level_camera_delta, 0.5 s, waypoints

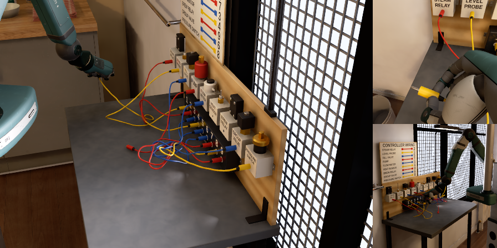R -307 656 1467, -30 75 59, 95 19 23, 0, tips 18 37 105, 18 58 107, 7 45 63. Base. Camera 808, 0 50 87, 100 0 0

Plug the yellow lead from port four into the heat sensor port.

R644420409496563531500t501517489i503484490m500500500 B500500500
